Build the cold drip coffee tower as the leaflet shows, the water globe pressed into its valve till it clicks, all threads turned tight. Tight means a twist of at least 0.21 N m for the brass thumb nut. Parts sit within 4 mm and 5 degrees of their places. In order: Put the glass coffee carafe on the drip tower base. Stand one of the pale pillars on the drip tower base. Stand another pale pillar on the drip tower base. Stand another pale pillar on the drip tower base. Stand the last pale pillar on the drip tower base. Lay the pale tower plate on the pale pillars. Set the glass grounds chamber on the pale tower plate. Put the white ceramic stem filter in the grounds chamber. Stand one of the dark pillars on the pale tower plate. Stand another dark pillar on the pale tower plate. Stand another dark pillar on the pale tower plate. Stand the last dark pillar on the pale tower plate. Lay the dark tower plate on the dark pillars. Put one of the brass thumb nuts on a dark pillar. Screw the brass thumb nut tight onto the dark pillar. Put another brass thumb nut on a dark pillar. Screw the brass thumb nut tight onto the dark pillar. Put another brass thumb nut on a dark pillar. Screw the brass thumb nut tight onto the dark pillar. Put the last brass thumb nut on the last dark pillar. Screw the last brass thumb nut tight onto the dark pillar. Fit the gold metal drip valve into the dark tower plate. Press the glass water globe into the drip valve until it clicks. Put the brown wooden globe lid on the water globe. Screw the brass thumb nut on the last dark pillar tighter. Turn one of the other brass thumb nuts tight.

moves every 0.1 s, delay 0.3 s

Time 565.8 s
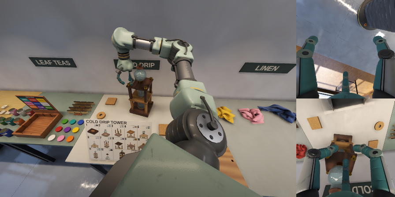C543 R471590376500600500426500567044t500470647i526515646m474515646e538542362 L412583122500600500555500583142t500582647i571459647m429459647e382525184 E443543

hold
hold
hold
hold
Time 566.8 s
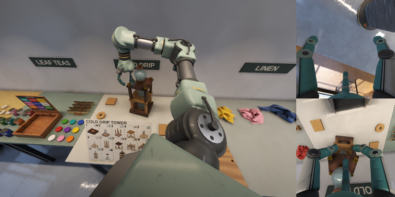C543 R473589373500600499426501567044t500470647i526515646m474515646e541542361 L412583122500600500555500583142t500582647i571459647m429459647e382525184 E443543

done
